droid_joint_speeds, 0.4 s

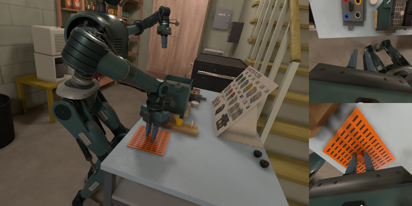R joints 96 73 -124 123 -104 66 4, 340 -316 20, 0 0 -100, 75 -66 0, 21. L joints 112 77 -80 122 -69 101 20, 351 299 316, 15 -15 -98, -50 -87 6, 18. Torso joints 340. Base. Camera 333 -948 433, 0 92 -39, 99 5 13

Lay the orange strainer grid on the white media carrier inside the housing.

[0.31, 0.13, 0.28, 0.18, 0.35, 0.46, -0.06, 0.88, 0.00, 0.00, 0.00, 0.00, 0.00, 0.00, 0.00, 0.84, 0.000, 0.000, 0.000, 0.000]
